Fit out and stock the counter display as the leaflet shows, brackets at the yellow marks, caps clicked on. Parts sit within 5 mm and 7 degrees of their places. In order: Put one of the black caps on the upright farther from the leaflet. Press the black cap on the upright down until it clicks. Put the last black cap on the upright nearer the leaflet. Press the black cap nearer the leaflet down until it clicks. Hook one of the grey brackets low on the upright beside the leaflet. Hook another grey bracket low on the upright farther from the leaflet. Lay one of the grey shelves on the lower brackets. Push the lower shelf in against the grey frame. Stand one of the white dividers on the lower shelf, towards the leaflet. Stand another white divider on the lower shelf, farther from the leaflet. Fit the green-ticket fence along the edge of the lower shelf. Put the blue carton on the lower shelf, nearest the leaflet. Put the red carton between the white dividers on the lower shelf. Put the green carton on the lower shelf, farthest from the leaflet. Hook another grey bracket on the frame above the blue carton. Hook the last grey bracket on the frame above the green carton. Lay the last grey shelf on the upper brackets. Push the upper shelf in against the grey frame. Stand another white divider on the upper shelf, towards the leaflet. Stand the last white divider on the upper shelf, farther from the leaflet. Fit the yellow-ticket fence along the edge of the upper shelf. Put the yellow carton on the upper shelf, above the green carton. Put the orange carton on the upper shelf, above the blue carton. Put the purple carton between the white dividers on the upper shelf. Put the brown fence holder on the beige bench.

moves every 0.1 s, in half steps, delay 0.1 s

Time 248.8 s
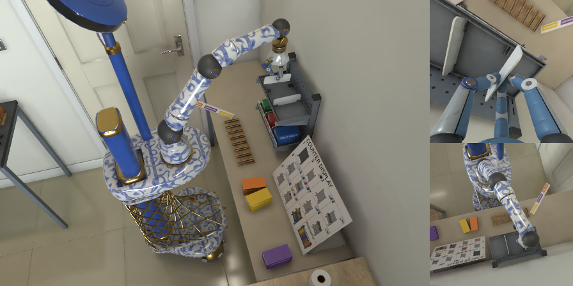C552 R557754539501600501480500598000t500491646i505504646m495504646e483704503

hold
hold
hold
R504508498498500498500
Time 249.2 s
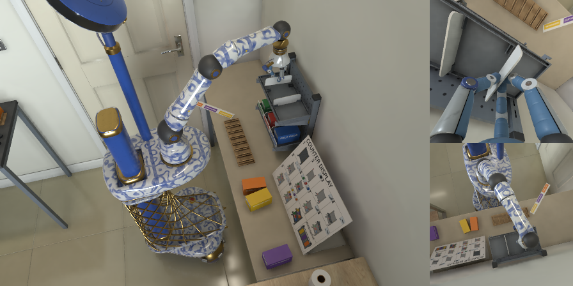C552 R557756539502600501480500598000t500491646i505504646m495504646e484705503

R510518498496500496500
R510522498
R508518500498500498500
R506514500500500498500
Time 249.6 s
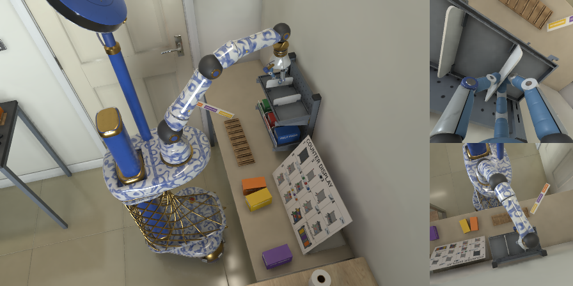C552 R559759538504600499480502598000t500491646i505504646m495504646e484705503

R504512500500500496500
R500508500500500494500
R498506500502500494500
R496504500502500494500
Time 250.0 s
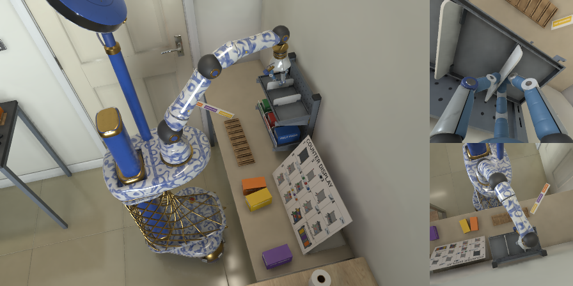C552 R560762538507600499480503598000t500491646i505504646m495504646e483704503

R496506498502500494500
R496504498502500492500
R498504500502500494500
R498502500
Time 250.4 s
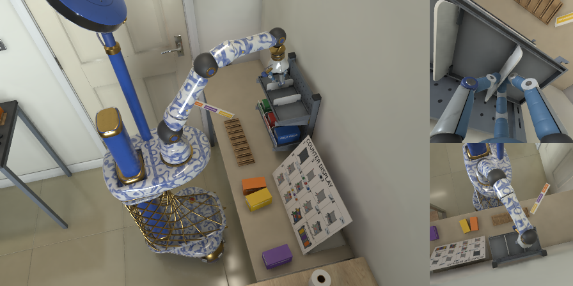C552 R559763538512599500480502598000t500491646i505504646m495504646e480701502

hold
hold
Rt500516491i482489486m519488486
Rt500505497i493496496m507496496
Rt500499500i501500500m499500500
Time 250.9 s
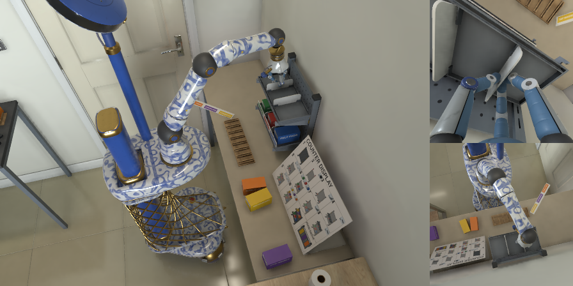C552 R559763538512599500480502598000t500490646i506504646m495504646e479701501

Rt500499500i501501500m499501500
Rt500499500i501501500m499501500
Rt500499499i501501499m498501499
Rt500495499i505503499m494503499
